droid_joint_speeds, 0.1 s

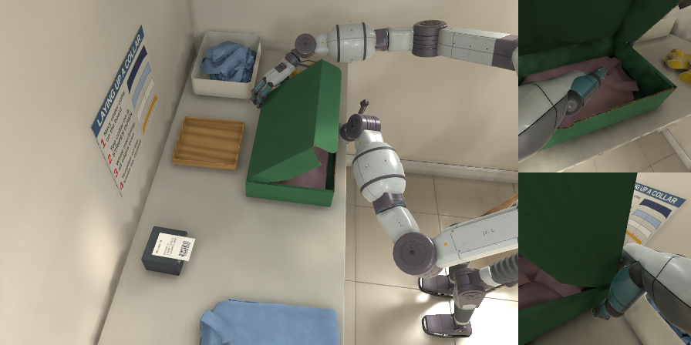R joints 77 46 -57 57 -64 43 118, 916 -390 68, 26 23 -94, 69 63 34, 80, tips 21 7 153, 30 108 155, 6 108 154. L joints 71 12 -71 94 28 -70 81, 665 -252 34, -13 -41 -90, -99 5 12, 35, tips 73 -128 92, 37 -174 124, 5 -192 123. Torso joints 487. Base. Camera 787 871 1290, 8 -60 -80, -99 -13 0

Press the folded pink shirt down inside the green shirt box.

[0.00, 0.00, 0.00, 0.00, 0.00, 0.00, 0.00, 0.32, 0.000, 0.000, 0.000, 0.000, 0.000, 0.000, 0.000, 0.000, 0.000, 0.00, 0.00, 0.00, 0.00, 0.00, 0.00, 0.00, 0.72, 0.000, 0.000, 0.000, 0.000, 0.000, 0.000, 0.000, 0.013, 0.004, 0.000, 0.000, 0.000, 0.00]
